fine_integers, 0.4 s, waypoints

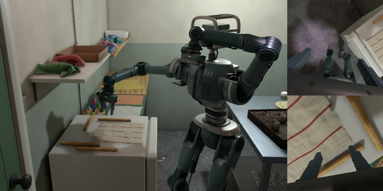R 439 -480 98, 9 -6 -99, 46 -88 10, 63. L 344 142 432, 17 0 -99, 0 -100 0, 110. Base. Camera 1245 1020 773, -56 -76 -32, -81 59 0
43891,-47996,9762,29699,7283,1155,6299,34367,14167,43221,31293,24,2657,11000,0,0,0

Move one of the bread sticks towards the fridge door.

45930,-51636,9170,28945,10000,835,6299,34370,14166,43216,31295,24,2651,11000,0,-1,-1
